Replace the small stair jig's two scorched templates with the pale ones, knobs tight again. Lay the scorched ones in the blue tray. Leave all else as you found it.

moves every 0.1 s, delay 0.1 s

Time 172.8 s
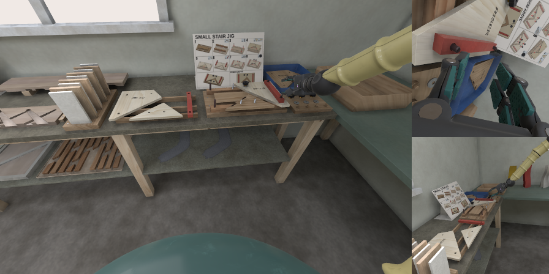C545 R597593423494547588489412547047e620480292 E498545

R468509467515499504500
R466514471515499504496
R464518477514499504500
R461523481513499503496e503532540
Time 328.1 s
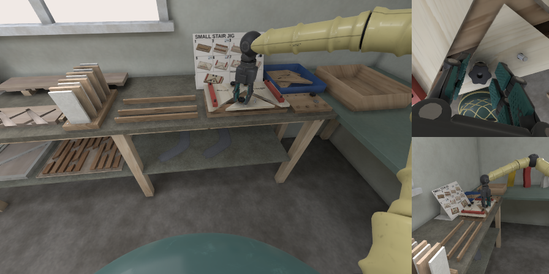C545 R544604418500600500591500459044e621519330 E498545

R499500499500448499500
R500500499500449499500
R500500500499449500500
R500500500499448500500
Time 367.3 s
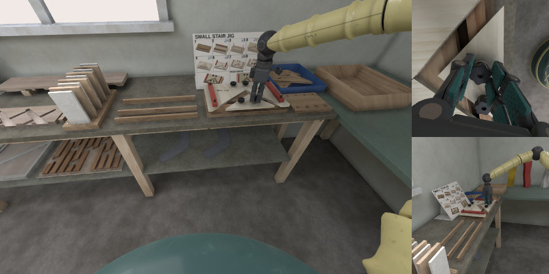C545 R561604420500600500464499407030e616503322 E498545

hold
R500500499500501500500
R499501500
hold
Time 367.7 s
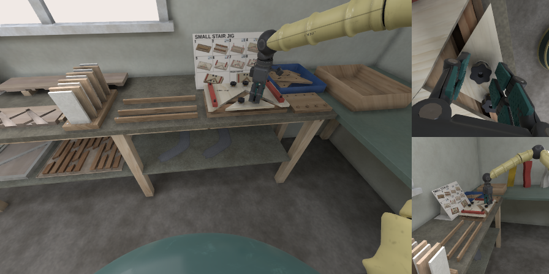C545 R561603420500600500454500411044e614501321 E498545

hold
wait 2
R500499499500477500500
R500500499500454499500
R501501500500447499500
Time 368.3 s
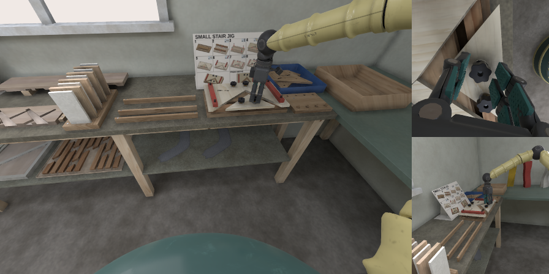C545 R561603420500600500476500403044e616502322 E498545

R499501500499447500500
R499499500499446500500
R500500500500446500500
R500500500500446500500
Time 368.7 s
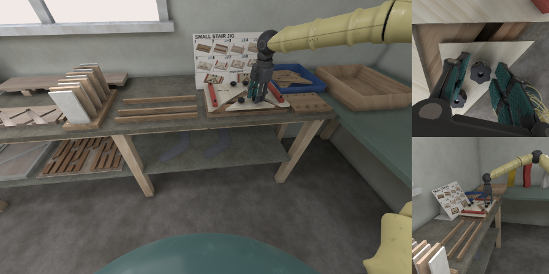C545 R561603420500600500554500416044e623511323 E498545

R499500500500446500500
R499500500500446500500
R500500500500446499500
R500500499500447499500
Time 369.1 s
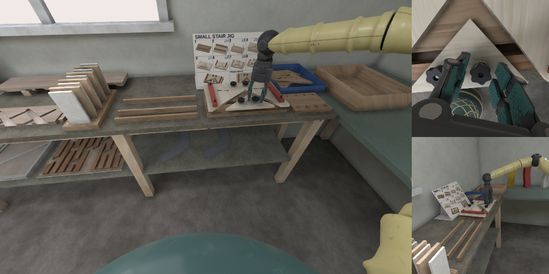C545 R561603420500600500598500482044e628518324 E498545

R499500499500449500500
R499500500499449500500
R500500500499449500500
R500500500500449500500
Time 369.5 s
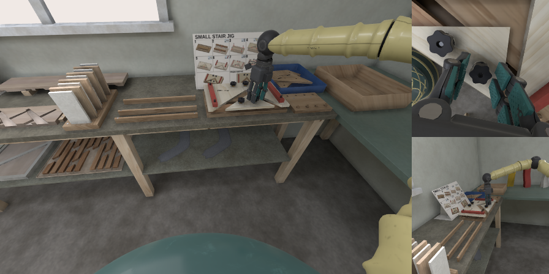C545 R561603420500600500583500556044e631524325 E498545

R500500499500449500500
R499500500500448500500
R499500500500448499500
R500500500500449499500e505513502
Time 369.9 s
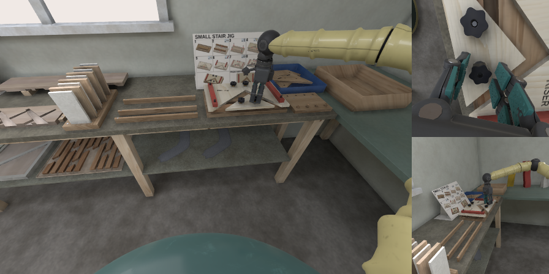C545 R561603420500600500519500598044e634529325 E498545

R499499500500449500500
R500500500499449500500
R499500500499449500500
R499500499500448499500
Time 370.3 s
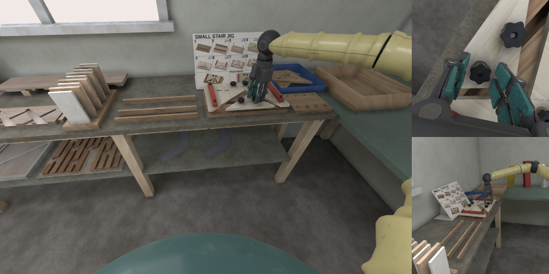C545 R561603420500600500446500584044e636534326 E498545

R500500499500448500500
R500500500500449500500
R500500500500449500500
R499500500500455499476
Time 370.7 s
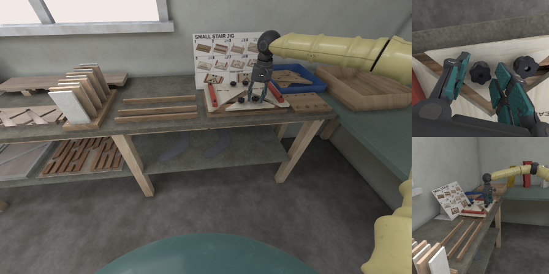C545 R561603420500600500402500522044e637538326 E498545

R500499499500474499500
R500499499500497500500
R500500500500524500500
R500500500500544500500e498495500
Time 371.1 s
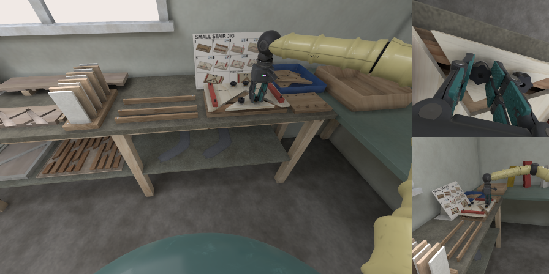C545 R561603420500600500400500496030e638539327 E498545

R500500500500551500500
R500500500500552500500
R500500500501552500500
R500500500501552500500
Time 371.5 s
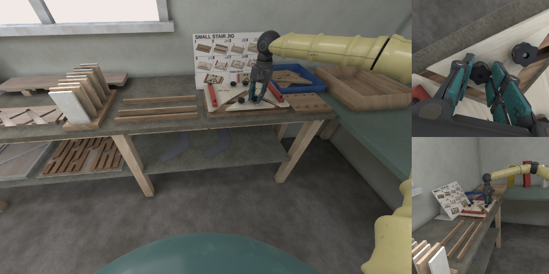C545 R561603420500600500425500566029e636536327 E498545

R500500500501551500500
R500499500501551500500
R500499500501552500500
R500499500501552500500
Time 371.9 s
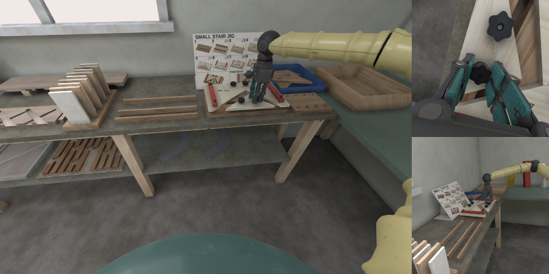C545 R561604420500600500493500600029e635532326 E498545

R500499500501551500500
R500499500501551500500e497491498
R500499500501552500500
R500499500501552500500
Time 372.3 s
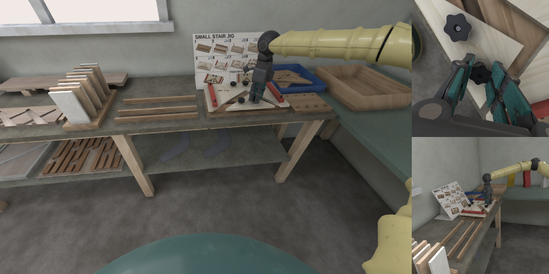C545 R561604420499600500565501576029e633528325 E498545

R500499500501551499500
R500499500500551499500
R500499500500552499500
R500499499501553499500
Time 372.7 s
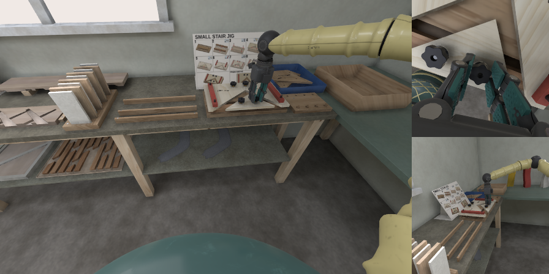C545 R561604420499600500600501509029e631523325 E498545

R500499499501554499500
R500499500500554499500
R500499500500554500500
R500499500500554499500
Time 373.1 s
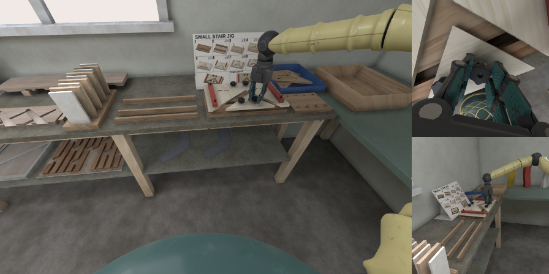C545 R561604420499600500575500434029e627516324 E498545

R500499500500554499500
R499498500500554500500
R499498500501554500500
R500498500500554500500
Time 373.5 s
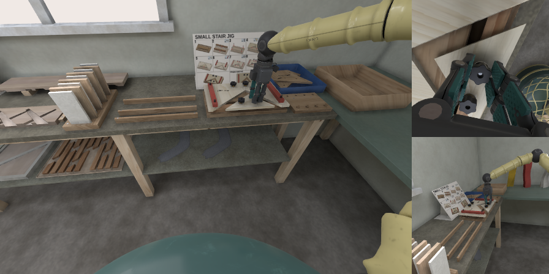C545 R561604420499600500504500400029e621509323 E498545

R500498500500544500514
R500498500500523499500
hold
R499500500500501500500
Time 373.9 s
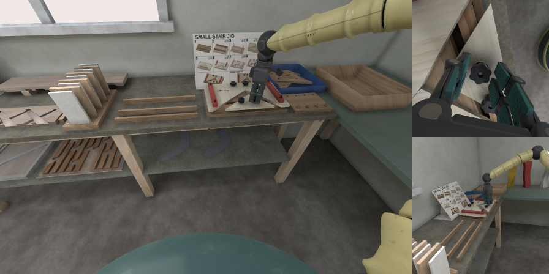C545 R561604420500600500454500411044e615502322 E498545

R499500500
hold
hold
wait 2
R500500499500477500500
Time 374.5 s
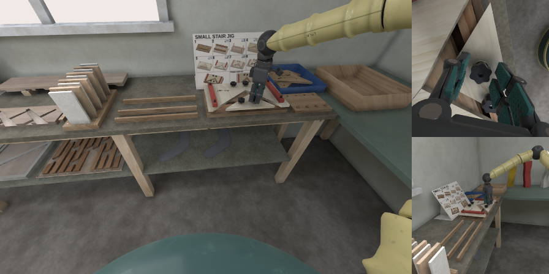C545 R561604420500600500454500411044e615502322 E498545

R500500499500454500500
R500501500500447500500
R499500500500446500500
R499500499500446499500
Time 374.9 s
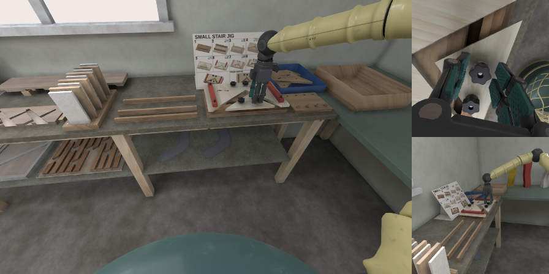C545 R561604420500600500516500401044e620508322 E498545

R500500500500446499500
R500500500500446500500
R500500500500446500500
R500500499500446500500
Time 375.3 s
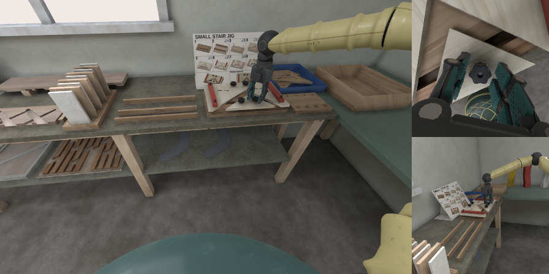C545 R561604420500600500583500444044e626515323 E498545

R499500500499446500500
R499500500499447499500
R499500500500448500500
R499500499500448500500
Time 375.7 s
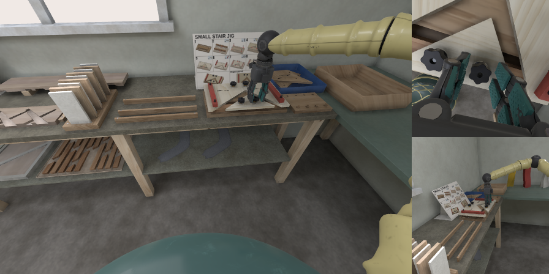C545 R561604420500600500598500521044e630522324 E498545

R500500499500449500500
R500500500500449500500e507515502
R499500500500449500500
R500500500500448499500
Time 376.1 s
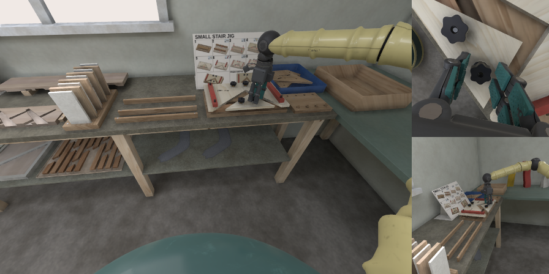C545 R561603420500600500555500584044e633527325 E498545

R500500500500448499500
R499499500500449500500
R500500500499449500500
R499500500499448499500
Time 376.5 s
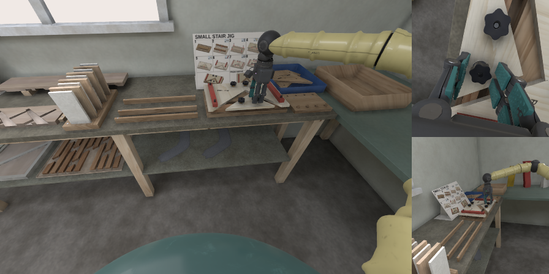C545 R561603420500600500480499598044e635532326 E498545

R499500500500448499500
R499500499500449500500
R500500499500449500500
R500500500500449500500e504512502
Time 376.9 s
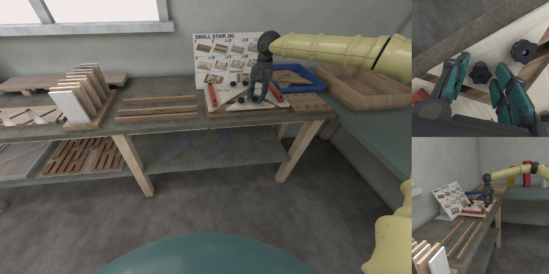C545 R561603420500600500417500556044e636536326 E498545

R499500500499448500500
R500500500500455499476
R500500499500474500500
R500500499500497500500
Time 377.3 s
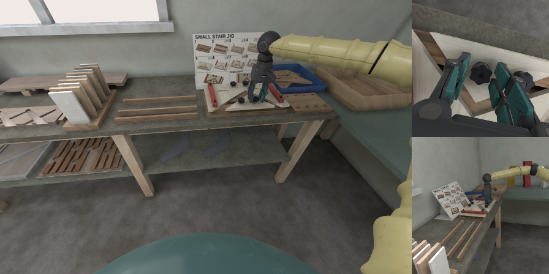C545 R561604420500600500400500490034e638540327 E498545

R500499500500524500500
R500499500500544500500
R500499500500552500500
R500499500500553500500
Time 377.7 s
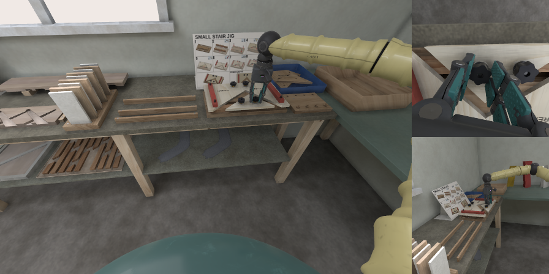C545 R561604420500600500405500530029e637539327 E498545

R501499500500552500500
R501499500501552500500
R501499500501552500500
R501499500500552500500
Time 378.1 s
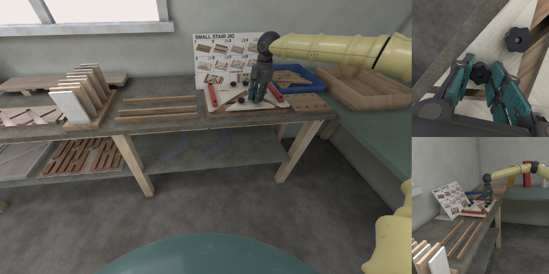C545 R561604420500600500453500588029e636535326 E498545

R501499500500553500500e498493498
R501499500501553500500
R501499499501552500500
R501499500500552500500
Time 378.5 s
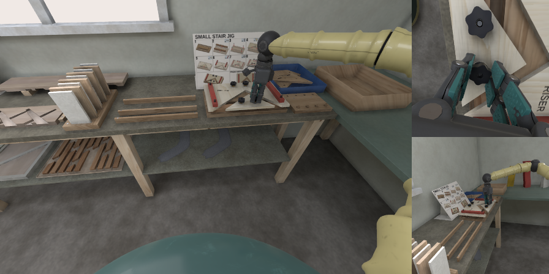C545 R561604420500600500529500596029e635531326 E498545

R501499500500552500500
R501499499500552500500
R501499499501552500500
R501499499500552500500
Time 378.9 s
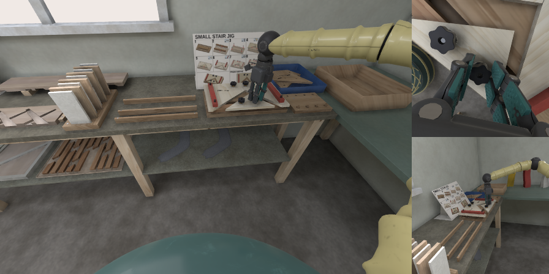C545 R561604420499600500588500548029e633526325 E498545

R501499500500553500500
R500499500500554499500
R500499499500555499500
R500499499500555500500
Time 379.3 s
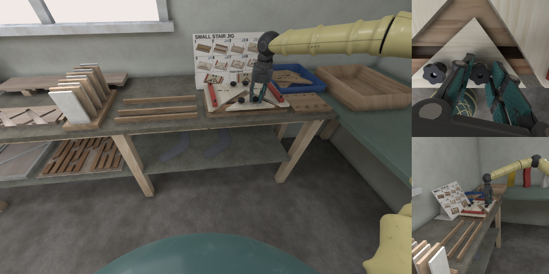C545 R561604420499600500596501471029e630520324 E498545

R500499499500554499500
R500498499500554499500
R500498499500554500500
R500498499500554499500
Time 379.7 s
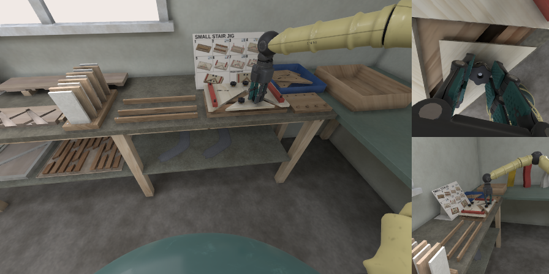C545 R561604419499600500545500410029e625513323 E498545

R500498500500554499500
R500498500500554500500
R500498500501544500514
R500498500500524499500
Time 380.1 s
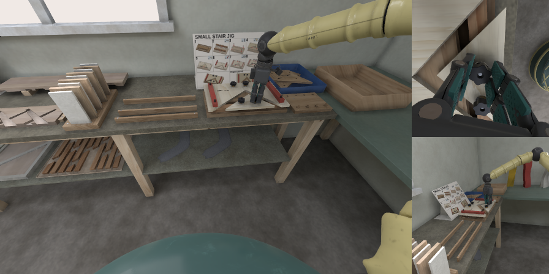C545 R561604420499600500467500406030e619506322 E498545

hold
R499500500500501500500
hold
hold
